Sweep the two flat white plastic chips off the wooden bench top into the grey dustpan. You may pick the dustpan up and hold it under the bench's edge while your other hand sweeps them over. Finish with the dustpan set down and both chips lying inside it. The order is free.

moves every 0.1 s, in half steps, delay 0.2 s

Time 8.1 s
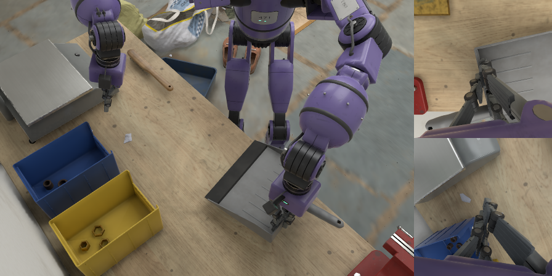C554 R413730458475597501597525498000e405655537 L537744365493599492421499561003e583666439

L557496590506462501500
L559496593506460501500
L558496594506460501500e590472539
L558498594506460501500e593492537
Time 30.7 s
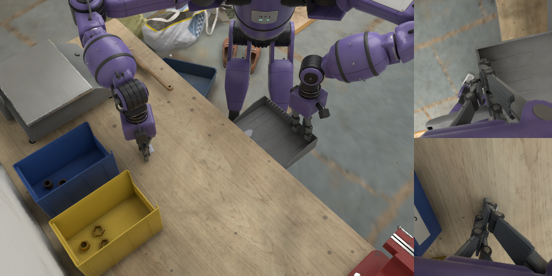C554 R439760432496600499597504522000e403685507 L565775457501599489422494437003e635668455

R565512508
R566510507
R570510509502500499500
R569508507
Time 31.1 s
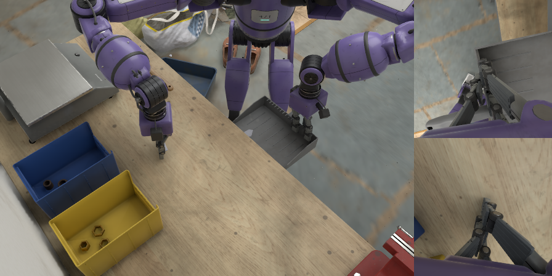C554 R455760434496600499599504510000e405688500 L565775457501599489422494437003e635668455

R566510507
R567510508
R567508508
R569510507e524518461
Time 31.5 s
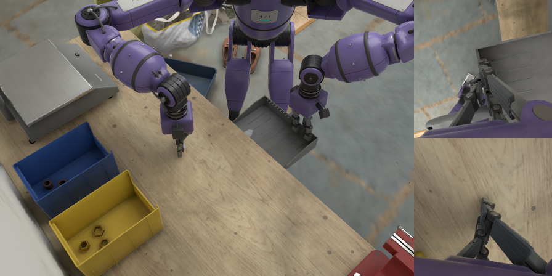C554 R469760436496600499599504510000e409692493 L565775457501599489422494437003e635668455

R569510507e529516457
R569510507e532516455
R569508507e531520458
R569510507
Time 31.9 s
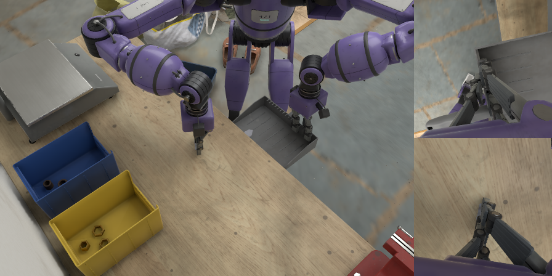C554 R483760437496600500599504510000e415695483 L565775457501599489422494437003e635668455

R569510507
R567510508
R571506506
R572508508
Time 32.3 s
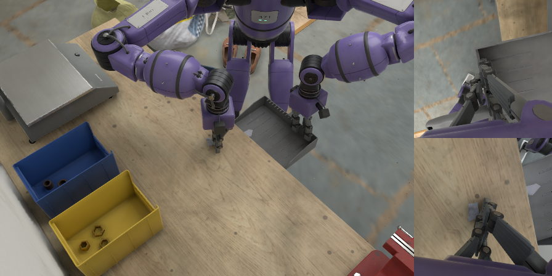C554 R497760439495600500599505510000e424699474 L565775457501599489422494437003e635668455

R575508508
R575508508
R573508506
R573508506
